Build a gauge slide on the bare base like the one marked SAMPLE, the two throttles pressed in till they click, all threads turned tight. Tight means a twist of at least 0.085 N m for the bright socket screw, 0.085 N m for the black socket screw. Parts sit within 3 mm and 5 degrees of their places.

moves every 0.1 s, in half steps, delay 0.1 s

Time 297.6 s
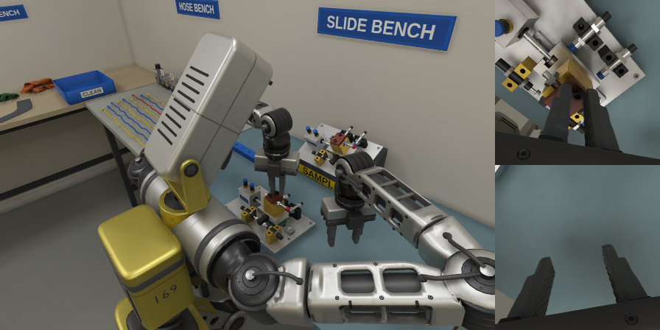C534 R549649379500600500599500511050e570596309 L513640417500600500598500480015e466587472

L500500500500384500500
L500500500500384500500
L500498500500384500500
L500498500500382500500e488464486
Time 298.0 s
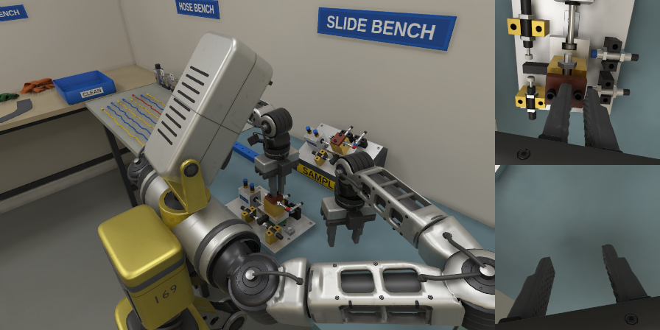C534 R549649379500600500599500511050e570596309 L513640417500600500580500560015e464582471

L500500500500382500500
L500500500501384498500
L500500500501384498500
L500500500500384500500
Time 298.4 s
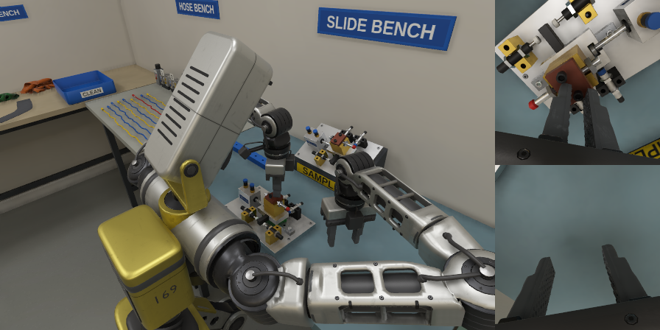C534 R549649379500600500599500511050e570596309 L513640417500600500507500600015e462576468

L500500500500384500500e489464477
L500500500500392500500
L500500500500430500500
hold
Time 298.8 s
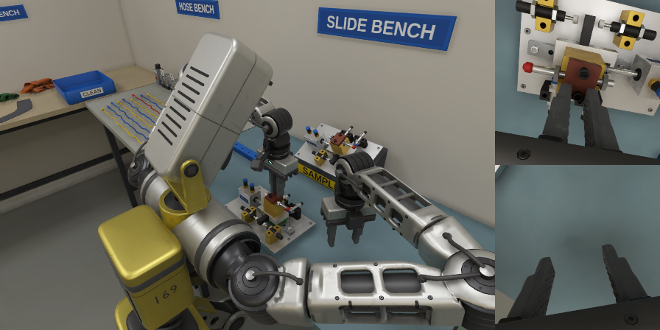C534 R549649379500600500599500511050e570596309 L513640417500600501431499573015e460569464

L500500500500496500500
hold
hold
L500500500500500500486
hold
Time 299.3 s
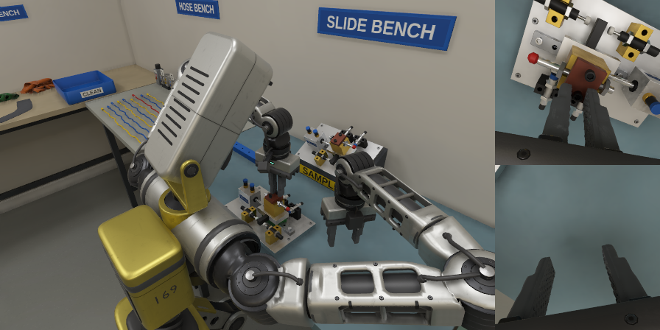C534 R549649379500600500599500511050e570596309 L513640417500600501423500564015e460568463

hold
hold
L500500500500508500500
L500500500500548500500
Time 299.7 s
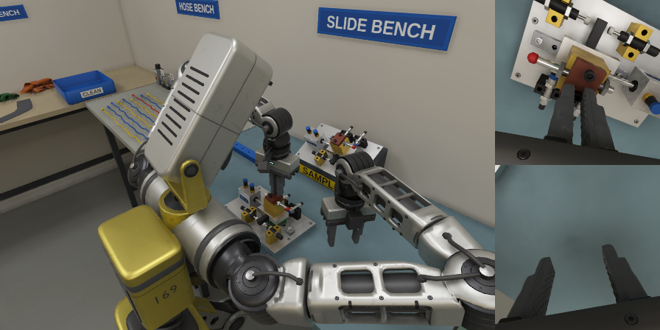C534 R549649379500600500599500511050e570596309 L512640417500600501423500564009e460568463

L500500500500590500500
L500500500500612500500e509530521
L500500500500616500500
L501498498500616500500
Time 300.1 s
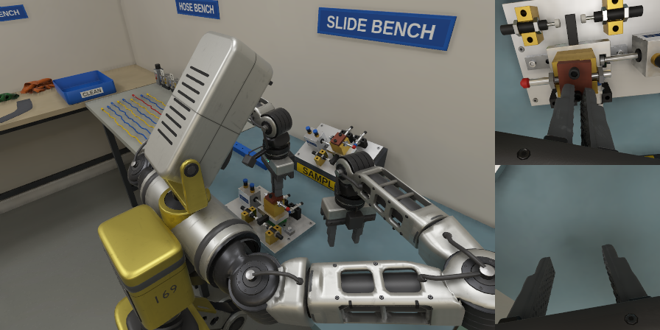C534 R549649379500600500599500511050e570596309 L512640417501600501477499597009e461572466

L501498498500616500500
L500498500499616502500e508530513
L500498500499616502500
L501498498500618500500
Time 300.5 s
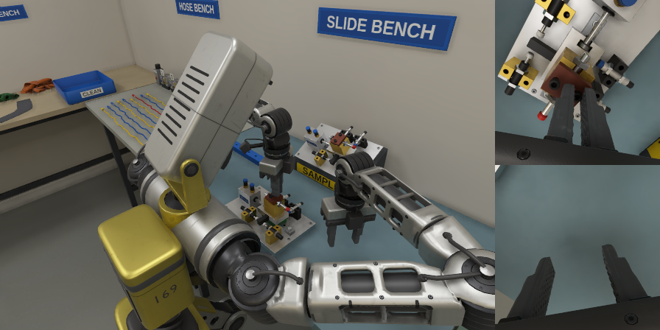C534 R549649379500600500599500511050e570596309 L512640417500600500558500581009e463579470

L501498498498618499500
L500498500498616499500e506526509
L500498500500616500500
L500498500500616500500
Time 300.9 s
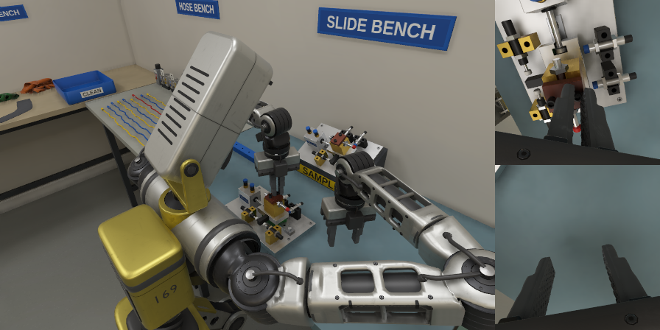C534 R549649379500600500599500511050e570596309 L513640418501600499600499510009e465586472

L500498500500616500500
L500498500500618500500e509520501
L498498499502618501500
L498498499502618501500
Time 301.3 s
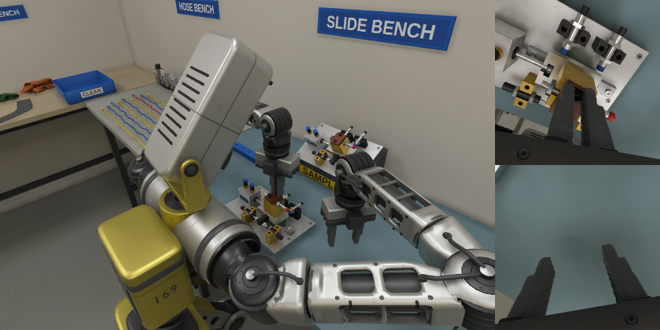C534 R549649379500600500599500511050e570596309 L513639417500600499573499432009e467592473

L498498499500618500500
R500500500 L499498502500618500500e510522500
L499500502500618500500
L499500502500616500500
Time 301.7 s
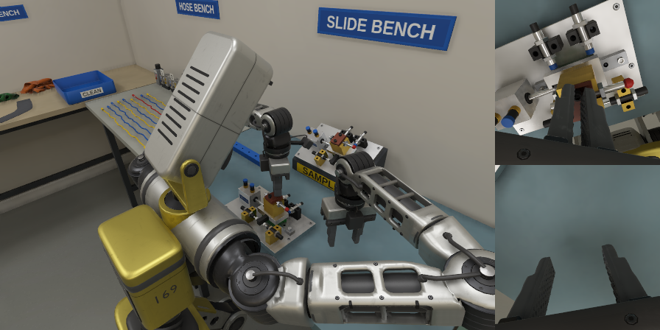C534 R549649379500600500599500511050e570596309 L513639417500600499497499400008e469597474

L499500502502610501500e510516497
L499500502502572501500
L500500500
hold
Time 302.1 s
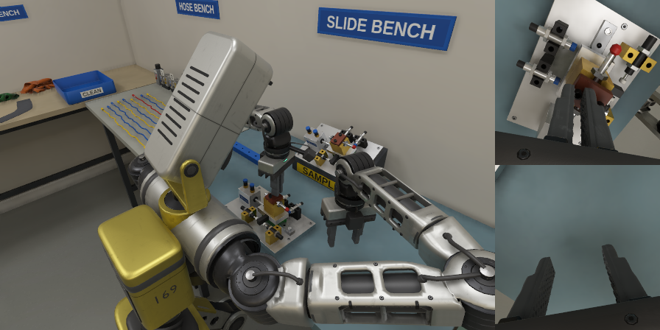C534 R549649379500600500599500511050e570596309 L512639417499600500439499421009e471600474

hold
L500500500500500500510
L500500500500500500505
hold
hold
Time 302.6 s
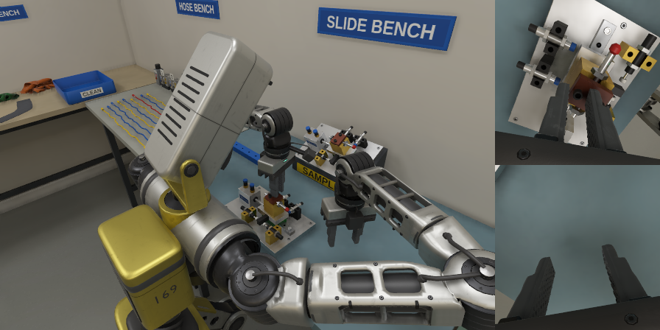C534 R549649379500600500599500511050e570596309 L512639417499600500439500421014e471600474

L500498500500486500500
L500496500500462500500
L500494500500432500500
L500490500500404500500e491474499
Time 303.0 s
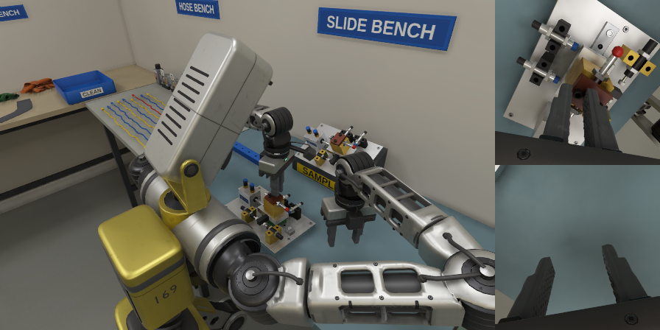C534 R549649379500600500599500511050e570596309 L512639417499600500449500414014e470600474

L501488498500386500500e488468499
L498490499500380500500e488470499
L498494499500378500500e488472499
L495496497500378500500
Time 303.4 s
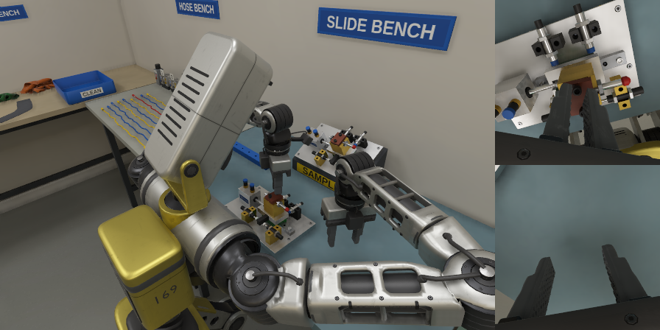C534 R549649379500600500599500511050e570596309 L512637417499600500523500403014e468594473

L495498494500378500500
L495500494500378500500e486468495
L495500497500378500500e485466494
L495500497500378500500
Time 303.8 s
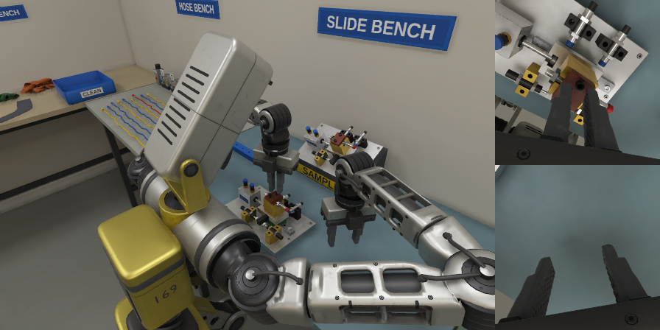C534 R549649379500600500599500511050e570596309 L511636416500600499590500457014e466588472

L493500495500380500500
L495500494500380500500e485464490
L495500494500378500500e485460487
L495500494500378500500e486462485
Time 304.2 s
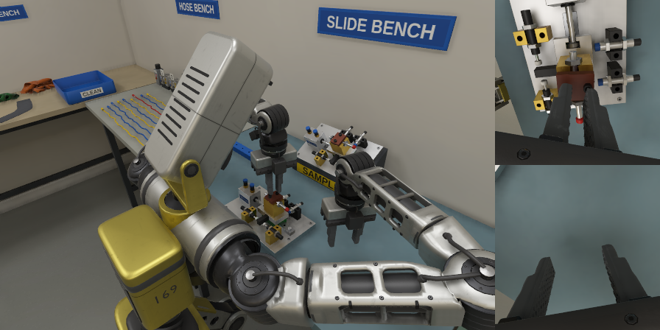C534 R549649379500600500599500511050e570596309 L510636415500600500591500542014e463581471

L493500495500378500500e486464485
L493500495500378500500e486462482
L493500495500378500500e485462480
L495500497500378500500e485462477
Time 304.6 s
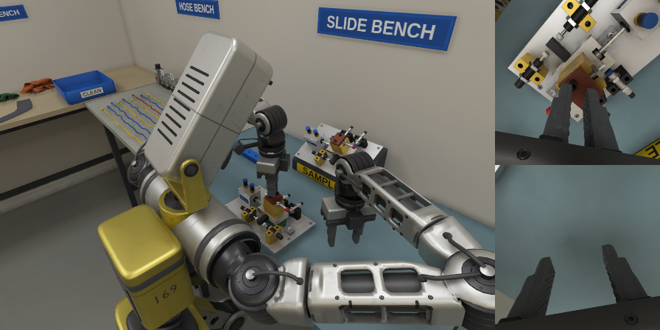C534 R549649379500600500599500511050e570596309 L509636414500600500524500597014e460573467

L493498495500378500500
L495498494500380500500
L496502495500380500500
L497506498500378500500e485458462
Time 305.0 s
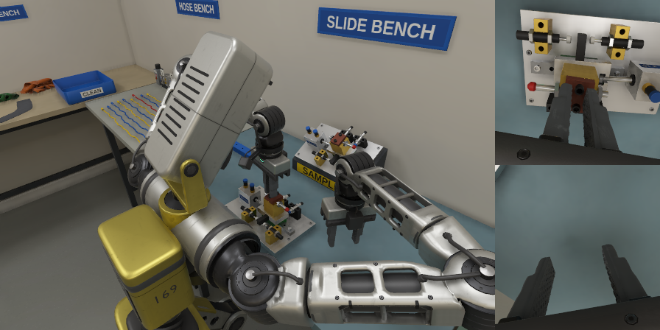C534 R549649379500600500599500511050e570596309 L508636413500600500440500580014e457565462

L498508499500380500500
L500508500500382500500
L500506500500396500500
L500504500500422500500
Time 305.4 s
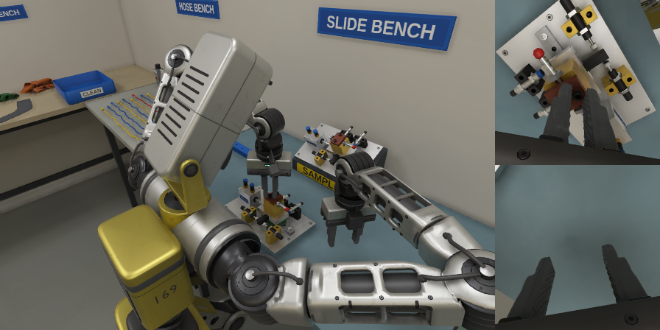C534 R549649379500600500599500511050e570596309 L507638413500600500400500505014e454556454

L500504500500454500500
L500502500500480500500
hold
hold
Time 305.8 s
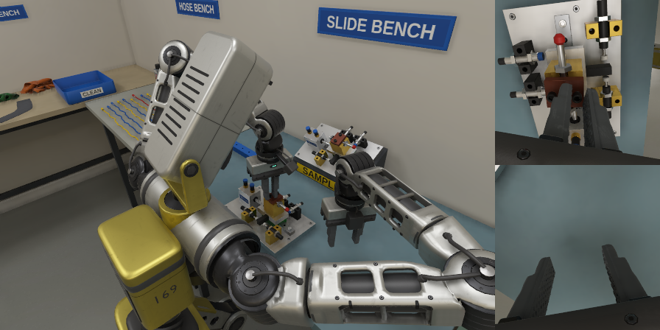C534 R549649379500600500599500511050e570596309 L507639413500600500406500466014e453553450

hold
L499500502500500500486
L498500503500508500500
L499500502500550500500
L500500500500596500500
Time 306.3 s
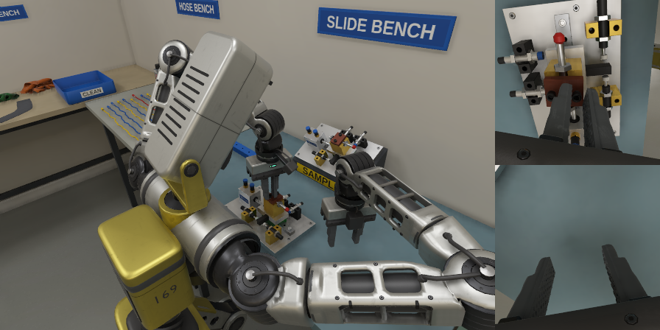C534 R549649379500600500599500511050e570596309 L507639413500600501405500468014e453553450

L502502501500618500500
L499502502500620500500
L500502500500622500500e513536534
L502502501500622500500
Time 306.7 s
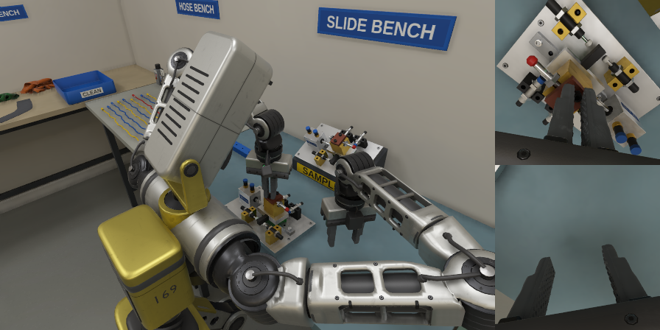C534 R549649379500600500599500511050e570596309 L507638413500600500410500543009e456561459

L503502500500622500500
L503502500500622500500
L501502498500622500500
L501502498500622500500e512534521
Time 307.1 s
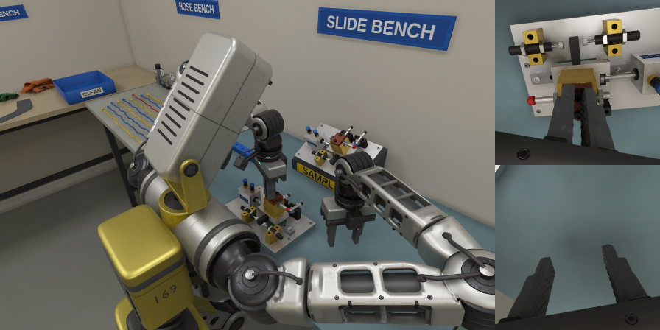C534 R549649379500600500599500511050e570596309 L507638413500600501477499597009e459569465

L501502498498622499500
L502502497498622499500
L502502497500622500500
L502502497500622500500e513532512
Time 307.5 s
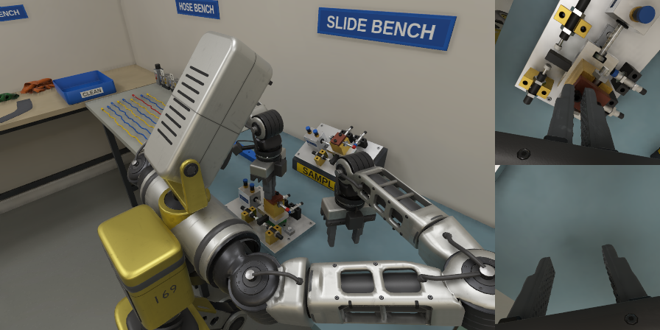C534 R549649379500600500599500511050e570596309 L507639413501600500561499579009e462577469

L502502497499622502500
L500502497499622502500
L500502497497624500500e511532508
L500502497497624500500
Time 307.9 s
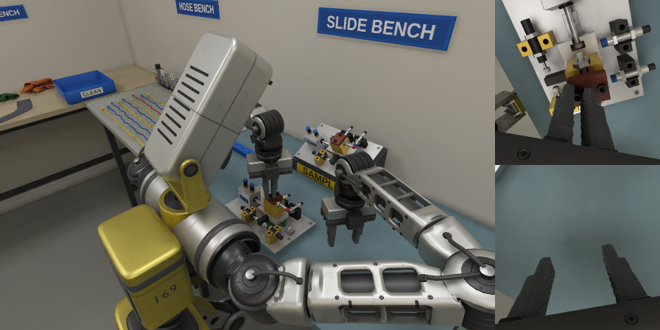C534 R549649379500600500599500511050e570596309 L507639413500600500600500503009e465584472

L500502497500622500500
L500502497500622500500
L500500497500622500500e513528502
L498500499500622500500
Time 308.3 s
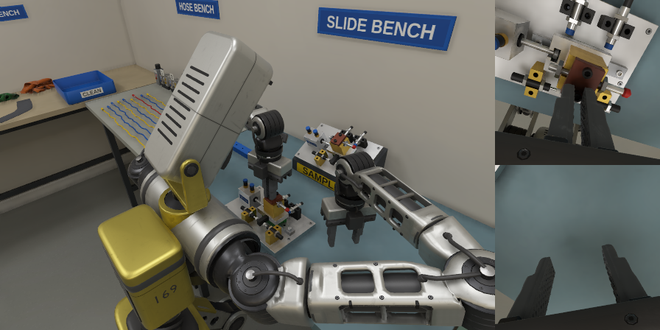C534 R549649379500600500599500511050e570596309 L507639413500600500564500424009e467591473

L500502500500622500500
L500502500500624500500e513528499
L499502502502624501500
L497502500502614501500
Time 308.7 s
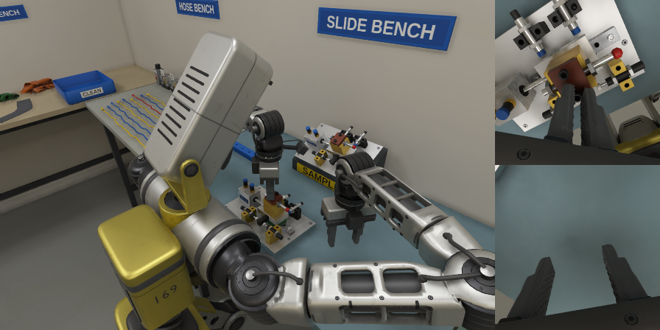C534 R549649379500600500599500511050e570596309 L507639413500600500481500402009e470597473

L499500502500572500500
L499500502500528500500
hold
hold
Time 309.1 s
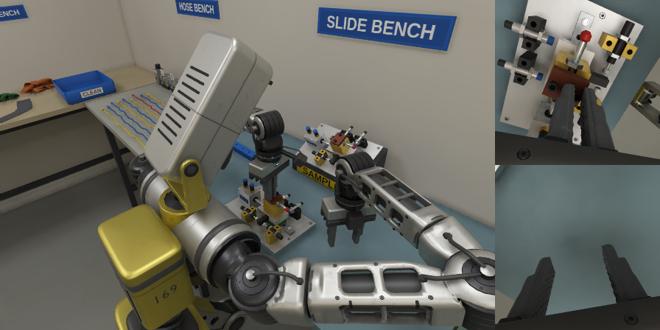C534 R549649379500600500599500511050e570596309 L507639413500600500432500426009e471601473

L500500500500500500510
L500500500500500500505
L500500500500490500500
L500500500500450500500e493482500
